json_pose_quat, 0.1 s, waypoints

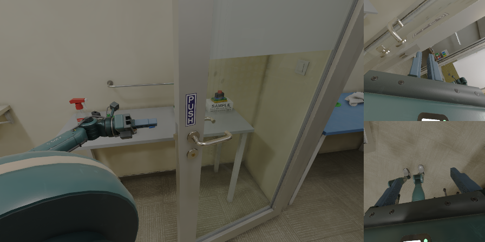R 374 -261 988, 0 -1 -100, 0 -100 1, 110. L 388 512 1107, 85 -53 0, -38 -59 71, 14. Base. Head 46 30. Camera 92 65 1414, 61 62 -50, 72 -70 0
{"right": {"position": [0.374, -0.261, 0.988], "rotation": [0.003, 1.000, -0.002, 0.002], "gripper": 0.110}, "left": {"position": [0.388, 0.512, 1.107], "rotation": [0.443, 0.702, 0.081, 0.551], "gripper": 0.014}, "base": [0.000, 0.000, 0.000], "head": [0.799, 0.518]}

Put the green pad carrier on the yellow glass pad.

{"right": {"position": [0.367, -0.268, 1.068], "rotation": [0.004, 1.000, -0.002, 0.000]}, "left": {"position": [0.451, 0.535, 1.127], "rotation": [0.510, 0.706, -0.010, 0.490]}, "head": [0.795, 0.518]}
